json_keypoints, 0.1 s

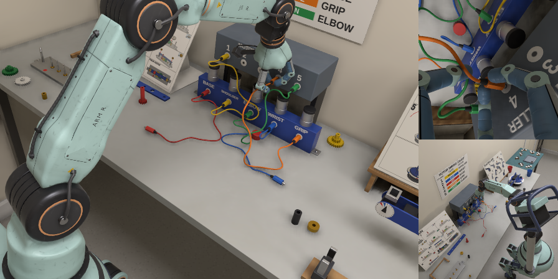R 607 -95 186, 35 1 -94, 94 4 35, 22, tips 0 -31 141, 12 1 140, -13 1 139. Base. Camera -253 -500 729, 63 44 -64, 62 -78 8
{"arm": {"points": [564.6, -96.9, 298.2, 587.2, -96.4, 178.5, 626.1, -94.6, 193.0], "thumb": [0.0, -31.0, 140.8], "index": [12.4, 1.4, 139.7], "middle": [-12.8, 1.0, 138.9]}, "base": [0.0, 0.0, 0.000]}

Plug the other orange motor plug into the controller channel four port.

{"arm": {"points": [571.9, -96.5, 297.1, 601.9, -95.6, 180.2, 626.3, -94.5, 189.3], "thumb": [0.0, -29.8, 140.1], "index": [-0.2, -0.2, 133.0], "middle": [-0.7, 0.9, 133.1]}}
